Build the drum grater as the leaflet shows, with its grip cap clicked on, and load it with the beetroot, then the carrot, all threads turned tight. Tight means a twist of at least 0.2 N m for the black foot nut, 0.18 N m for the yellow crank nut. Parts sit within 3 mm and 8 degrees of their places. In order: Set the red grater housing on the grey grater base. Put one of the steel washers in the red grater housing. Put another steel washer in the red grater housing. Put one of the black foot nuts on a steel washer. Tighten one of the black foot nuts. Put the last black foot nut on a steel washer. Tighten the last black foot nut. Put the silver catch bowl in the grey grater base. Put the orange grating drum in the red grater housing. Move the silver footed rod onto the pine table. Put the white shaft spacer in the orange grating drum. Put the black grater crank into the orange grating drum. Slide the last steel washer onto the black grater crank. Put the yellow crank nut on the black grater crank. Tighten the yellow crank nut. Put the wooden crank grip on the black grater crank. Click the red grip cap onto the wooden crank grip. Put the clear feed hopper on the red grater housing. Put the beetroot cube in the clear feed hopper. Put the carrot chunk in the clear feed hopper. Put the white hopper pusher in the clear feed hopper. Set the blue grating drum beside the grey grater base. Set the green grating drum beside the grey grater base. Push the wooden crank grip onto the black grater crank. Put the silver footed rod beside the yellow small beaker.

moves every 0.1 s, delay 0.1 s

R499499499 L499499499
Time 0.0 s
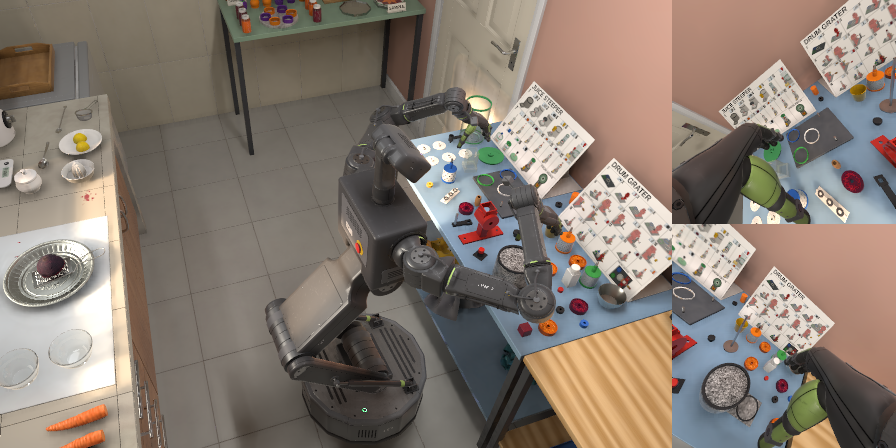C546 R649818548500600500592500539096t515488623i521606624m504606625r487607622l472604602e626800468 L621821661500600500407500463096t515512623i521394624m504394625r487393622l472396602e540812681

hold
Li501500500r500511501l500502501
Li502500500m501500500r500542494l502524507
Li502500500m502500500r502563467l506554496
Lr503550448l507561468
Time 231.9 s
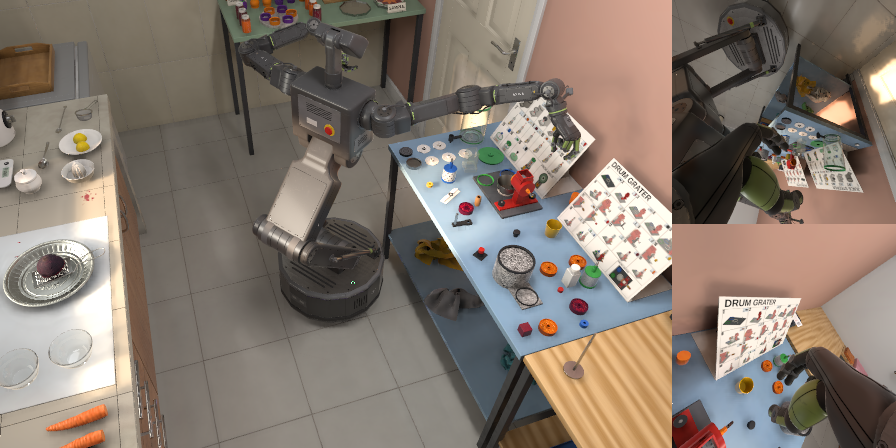C546 R692812641490599490570500428036t515521625i524573626m506572625r490540566l478539559e617795692 L515820805598502480512414549061t515491624i524416625m506415625r490460566l478461560e403814802

B505504513
B511508527
B518513543
B523517554
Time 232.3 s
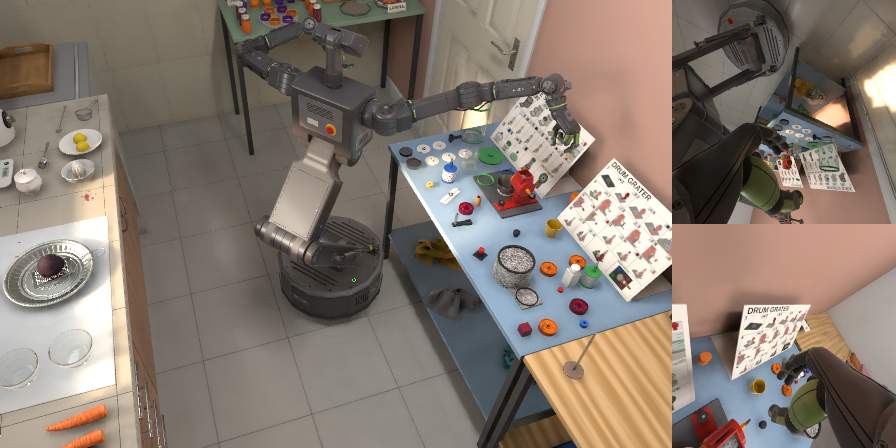C546 R696813659490599490575501434036t515521625i524573626m506572625r490540566l478539559e617794706 L509819810599503487509413549061t515491624i524416625m506415625r490460566l478461560e396814801

B527521564
B529524570
B530525573
B529524573
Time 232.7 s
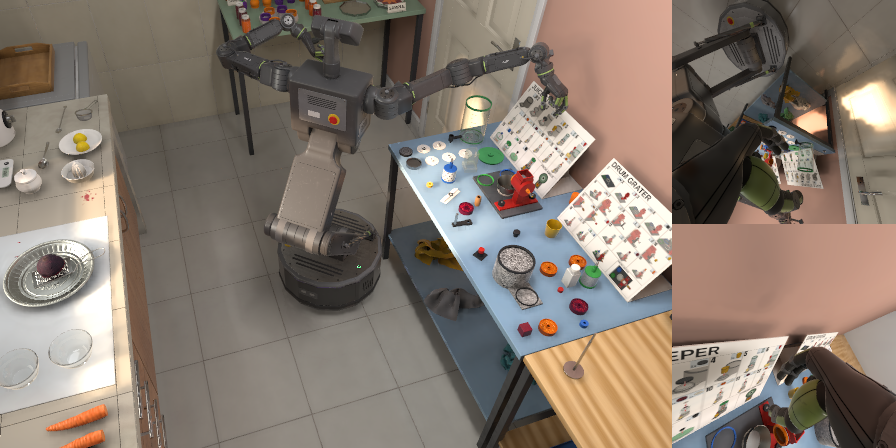C546 R698813719493599487587500450036t515521625i524573626m506572625r490540566l478539559e612794748 L484820829600502508498414551061t515491624i524416625m506415625r490460566l478461560e376814795

B528522570
B525520564
B522518554
B517514542
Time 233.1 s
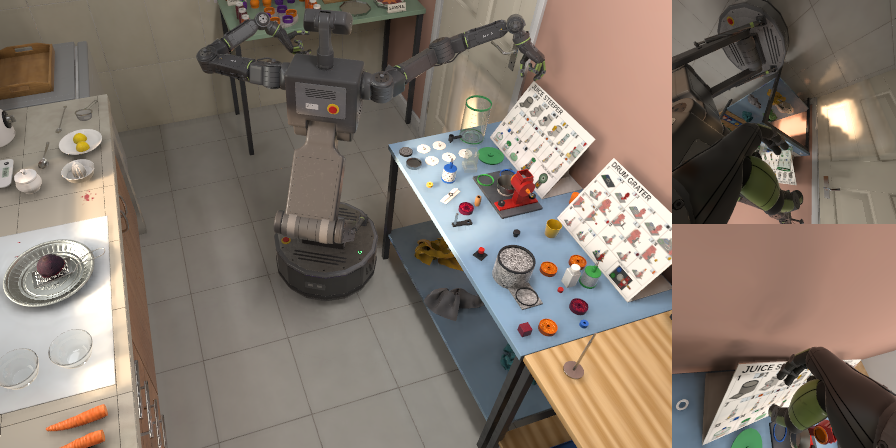C546 R689813773495599486595500468036t515521625i524573626m506572625r490540566l478539559e599794784 L458820839596502526489414549061t515491624i524416625m506415625r490460566l478461560e358814785

B512509529
B506504514
R502500497501500500500
R502501497
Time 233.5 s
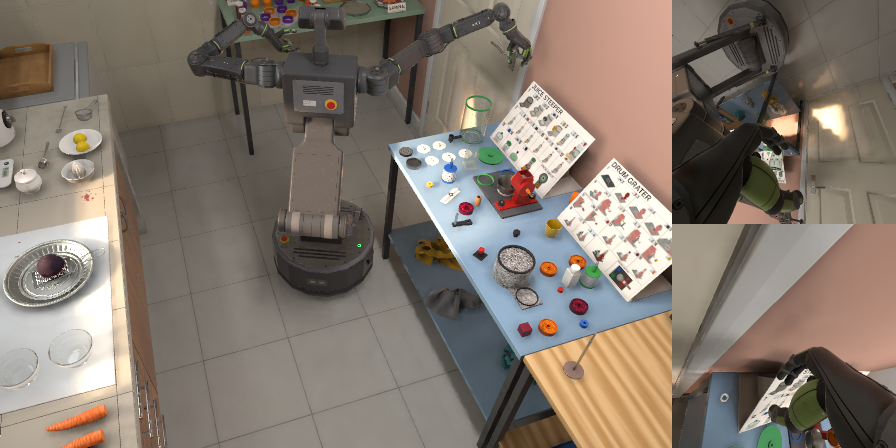C546 R685812788496599486596500473036t515521625i524573626m506572625r490540566l478539559e594794794 L450820841595502532486414549061t515491624i524416625m506415625r490460566l478461560e354813782

hold
hold
hold
hold
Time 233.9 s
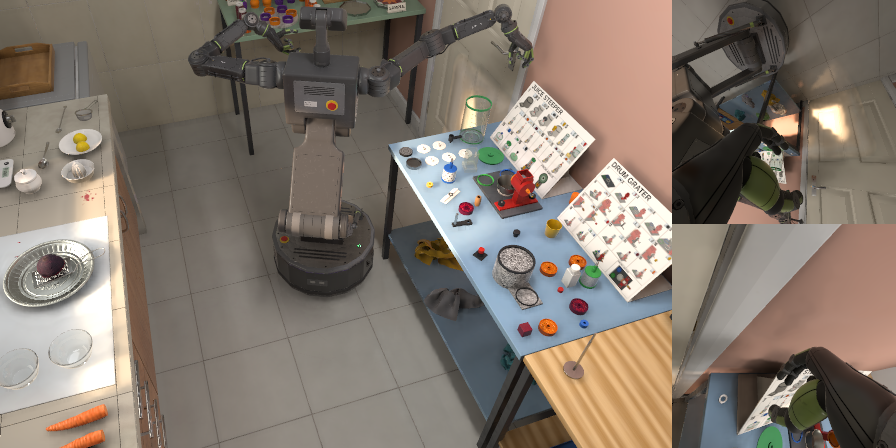C546 R685813787496599487596500473036t515521625i524573626m506572625r490540566l478539559e595795794 L451820841595502532486414549061t515491624i524416625m506415625r490460566l478461560e354814782

hold
hold
R499516500501501500500
R499532502502501499500
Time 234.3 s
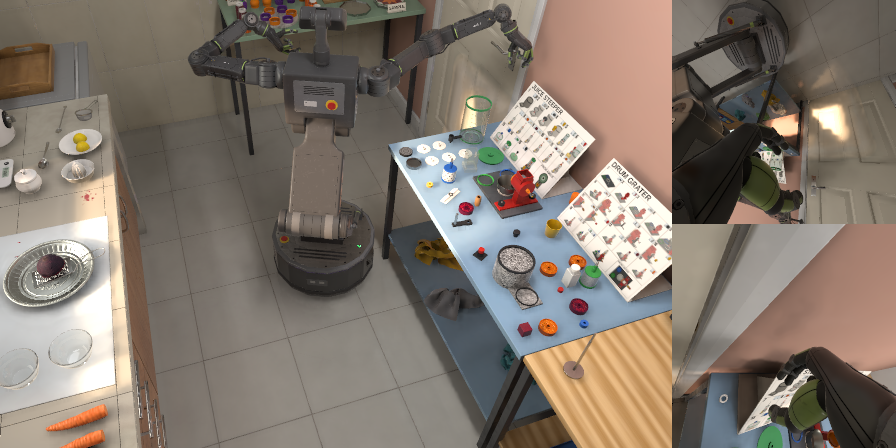C546 R685815787496599487596500472036t515521625i524573626m506572625r490540566l478539559e594796795 L450820841595502532486414549061t515491624i524416625m506415625r490460566l478461560e354814782

R499539504502501499500
R500539504502501499500
R500539503502502499500
R499539502502501499500
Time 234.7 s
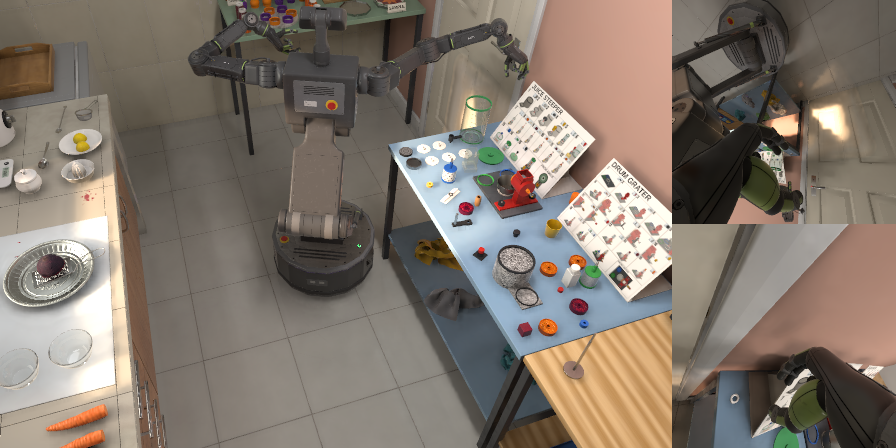C546 R685833790497599490596500471036t515521625i524573626m506572625r490540566l478539559e592808799 L451820841595502532486414549061t515491624i524416625m506415625r490460566l478461560e354814782

R499539500e492521506
R499539500501500500500e493519504
R499539499
R500539499
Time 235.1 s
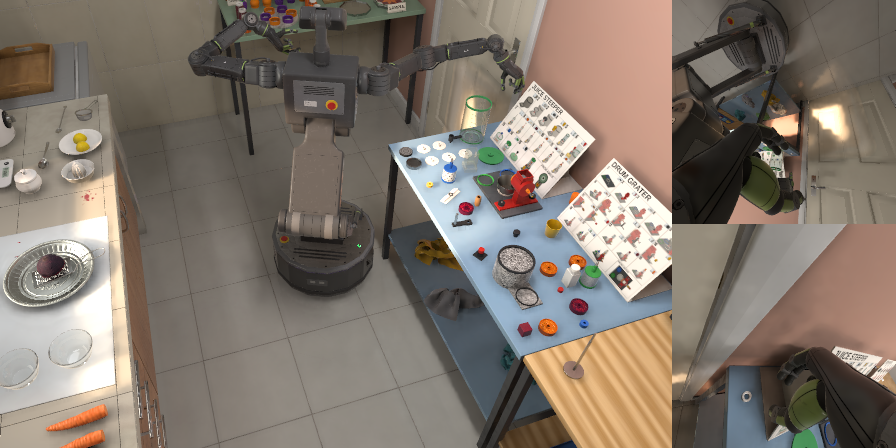C546 R685851790497600492596500470036t515521625i524573626m506572625r490540566l478539559e589818800 L450820841595502532486414549061t515491624i524416625m506415625r490460566l478461560e354813782

R500539499
R500537499
R504533498
R507529497500500499500
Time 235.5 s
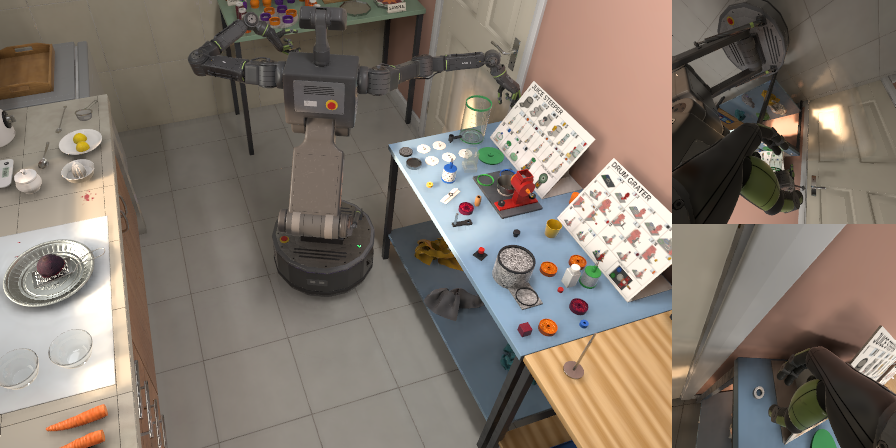C546 R686868790497600492596500470036t515521625i524573626m506572625r490540566l478539559e589827798 L450820841595502532486414549061t515491624i524416625m506415625r490460566l478461560e354813782

R508525495
R507521494
R506519493
R504516494
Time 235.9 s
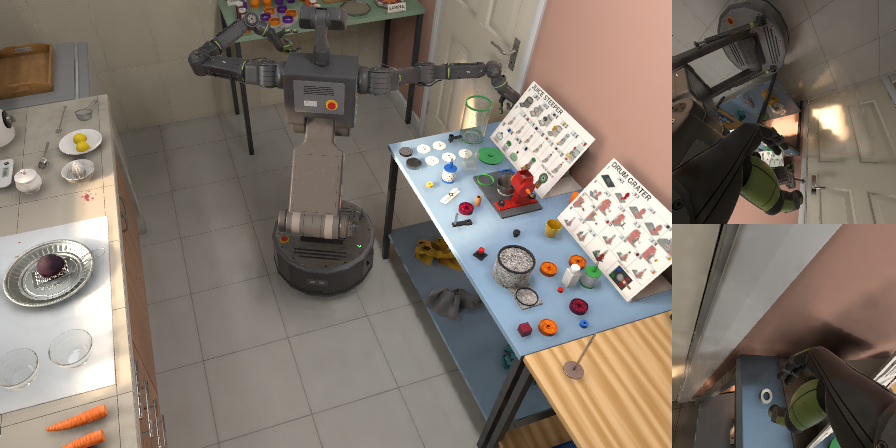C546 R689878788497600492596500470036t515521625i524573626m506572625r490540566l478539559e591832794 L451820841595502532486414549061t515491624i524416625m506415625r490460566l478461560e354813782

R502509496
hold
hold
R499498499
R499501499
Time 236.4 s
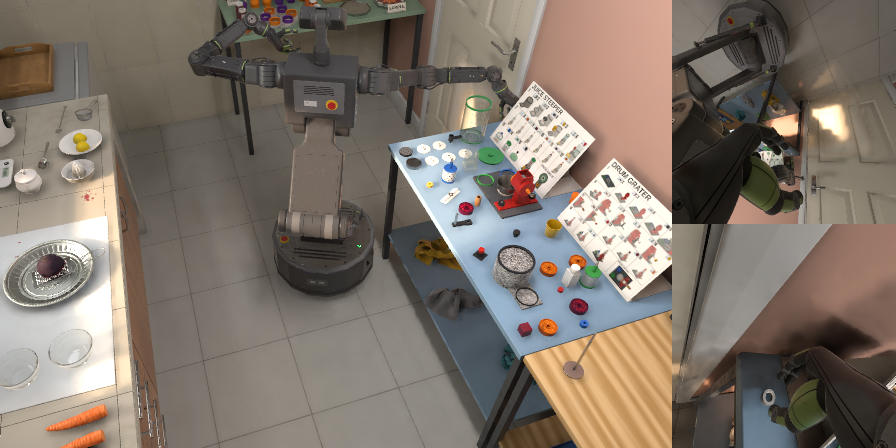C546 R690881787498600492595500470036t515521625i524573626m506572625r490540566l478539559e592833792 L451820841595502532486414549061t515491624i524416625m506415625r490460566l478461560e354813782

R498512498
R498523498
R498522498
R499515498
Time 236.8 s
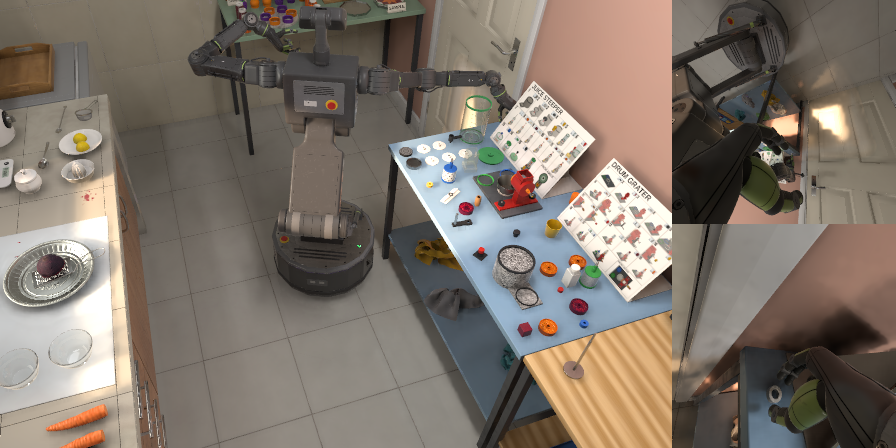C546 R690889786497600492595500470036t515521625i524573626m506572625r490540566l478539559e592837791 L451820841595502532486414549061t515491624i524416625m506415625r490460566l478461560e354813782

R499507499
hold
hold
R499500499
Rt500507500i500494500m500495500
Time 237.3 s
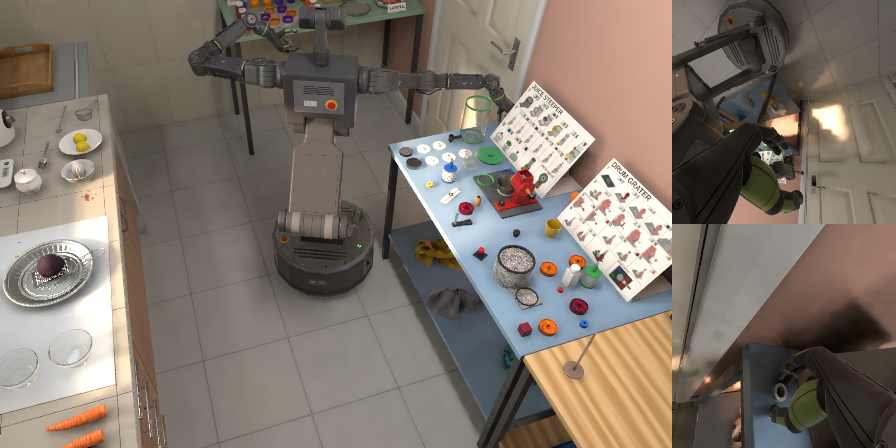C546 R690890786498600492596499470036t515521625i524572626m506572625r490540566l478539559e592838790 L450820841595502532486414549061t515491624i524416625m506415625r490460566l478461560e354813782

hold
R499499499t500507500i500493500m500495500
Rt500505500i499493500m500495500
Rt500505500i499493500m500495500
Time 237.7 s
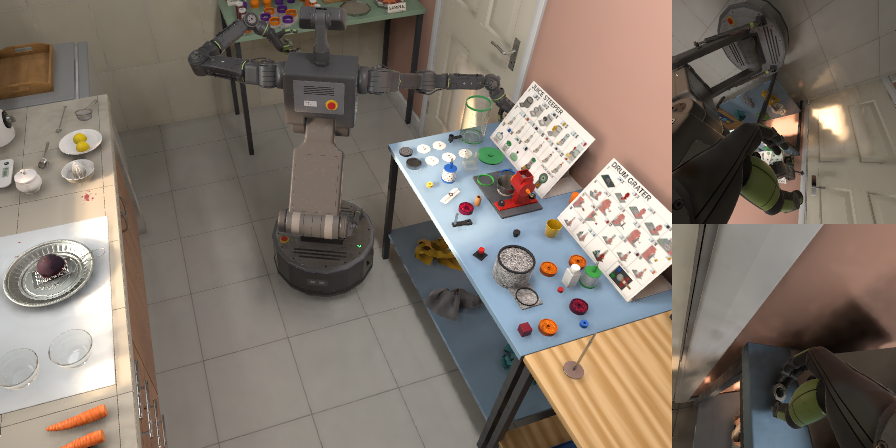C546 R690890786498600492595499470022t515529625i524566626m506566625r490540566l478539559e592838790 L450820841595502532486414549061t515491624i524416625m506415625r490460566l478461560e354813782

Rt500500499i500492500m500499500
Rt500504499i500496499m500498499
Rt501511497i499495498m500496498r500500498l501500499
Rt502519495i498493497m500493497r500500497l501500497
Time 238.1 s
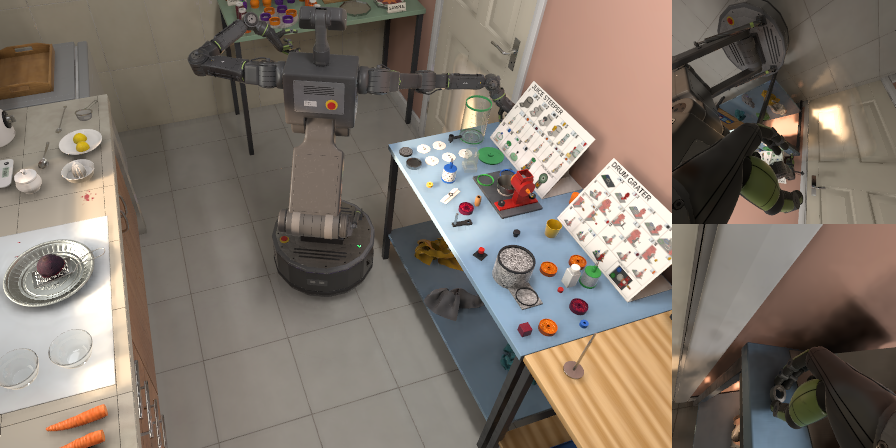C546 R690890786498600492595500470019t515529625i524563626m506564625r490540565l479539559e592838790 L450820841595502532486414549061t515491624i524416625m506415625r490460566l478461560e354813782

Rt502514496i499494498m500495498
Rt502514496i499492498m499494498r500500497l501500497
R499498499t502516495i499490497m499492497r500500497
R500489500t502517495l500500498e501493504
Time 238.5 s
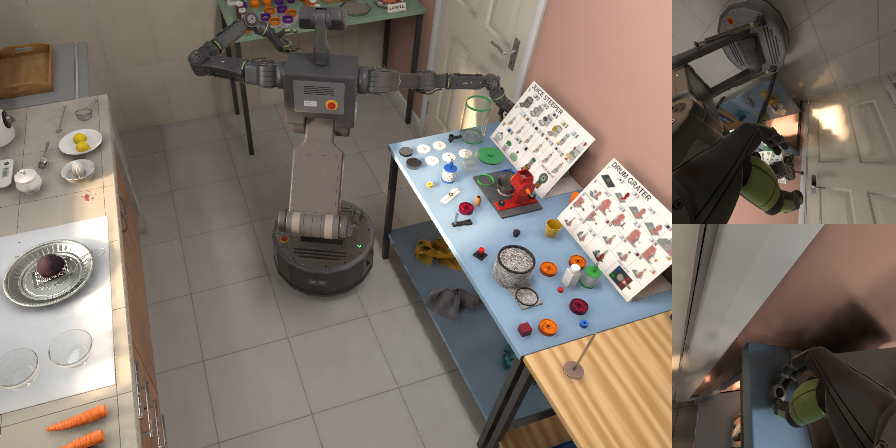C546 R689890786498600492595500470017t515531624i524563626m506564625r490540562l479539556e592838790 L450820841595502532486414549061t515491624i524416625m506415625r490460566l478461560e354813782

R500478502r500500497l500500498e501486508
R499470503m500494498l500500498
R496466505t502512496i498493498m500495499r500501497l500501498
R492463507i499496499l500501498
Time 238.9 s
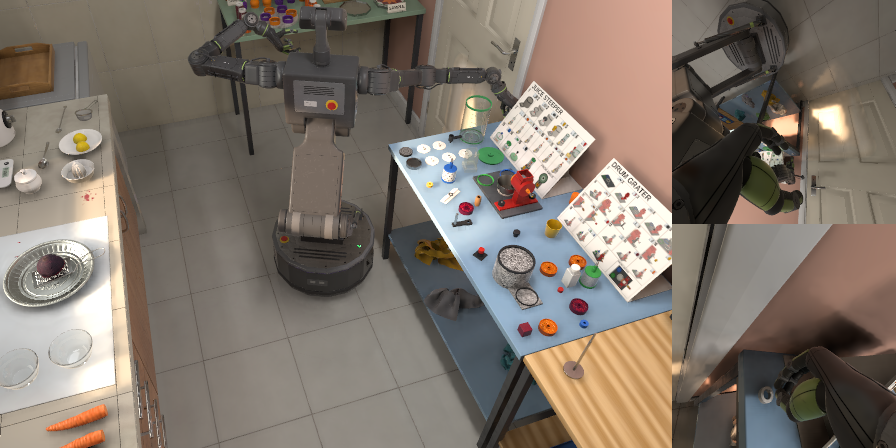C546 R689879788498600492595500470000t516545620i523555624m506556622r490540559l479540553e591832794 L451820841595502532486414549061t515491624i524416625m506415625r490460566l478461560e354814782

R489461507t499492504i501500502m501501503r500500508l500499507
R489460505t499493505m501500503
R492461502t499495503i501498501m500499502
R496475500t500502501i500495500m500495500r500500502
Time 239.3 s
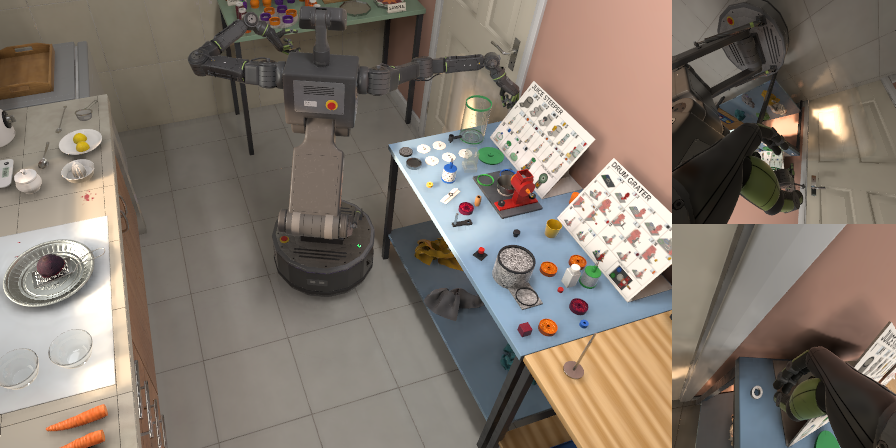C546 R685863790498600492596499470001t515539625i524555626m506556625r490540566l478538560e588825800 L450820841595502532486414549061t515491624i524416625m506415625r490460566l478461560e354814782

Rt500504500m500495500
Rt500506499i499497499m500498499r500500499l500501499
Rt501510497i498495498m500496498r500500498l501500498
R499504499502503499500t501505498i499500499m500501499l501500499
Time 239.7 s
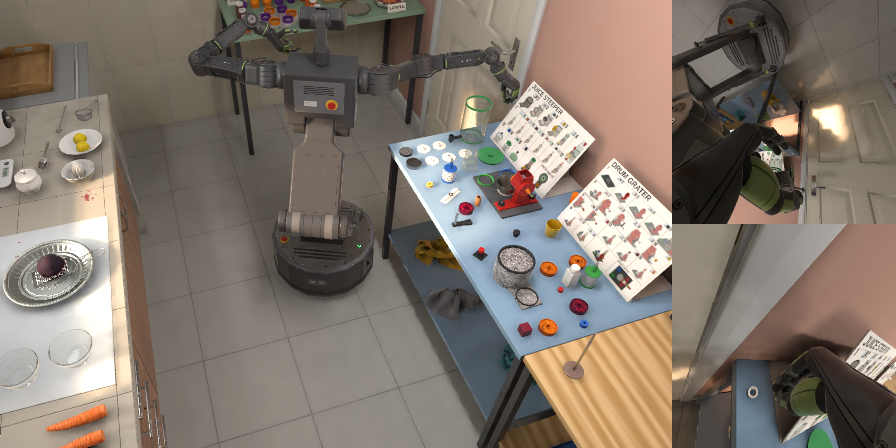C546 R685861790498600492596500470000t515543624i524551625m506552625r490540565l479539559e588824800 L451820841595502532486414549061t515491624i524416625m506415625r490460566l478461560e354814782

R498511499504506498500t500491500i501510501m500510501r499500500
R498516499505506498500t500480500i501516501m500517500r500500501l500500501
R499517499505505499500t500479501i500517500m500517501
R502516499503504499500t500486500i499512499m500511500
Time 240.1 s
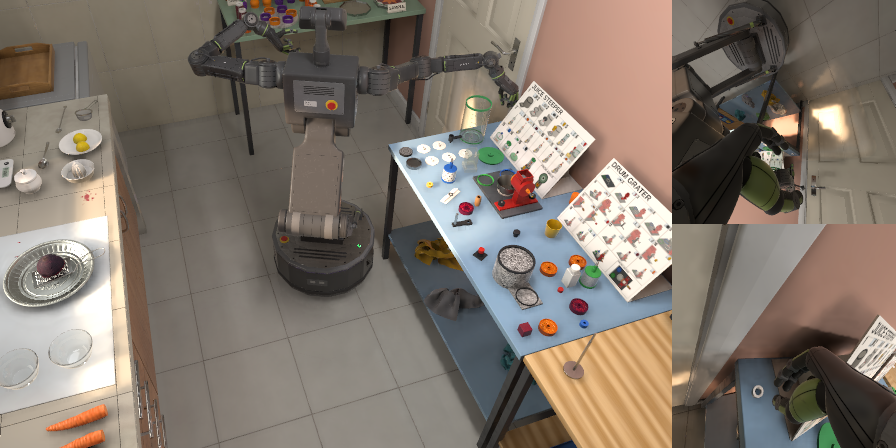C546 R685867791499600498593500463024t515527624i524566626m507568625r490540566l479539559e587828800 L450820841595502532486414549061t515491624i524416625m506415625r490460566l478461560e354814782

R504515499502503499500
R505515499i500503500
R505514499
R505514497
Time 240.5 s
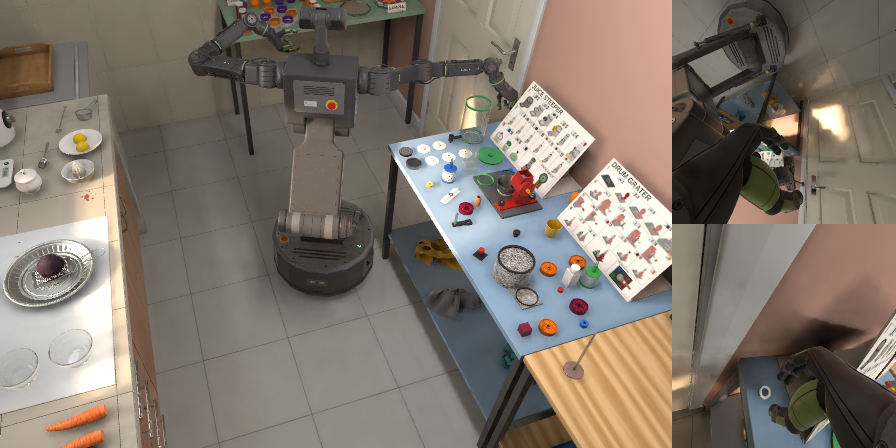C546 R687874791500600500592500460035t515522624i524572625m507572625r490540566l479539559e589831797 L451820841595502532486414549061t515491624i524416625m506415625r490460566l478461560e354814782

R506513496
R505513495
R504512495
R503507496
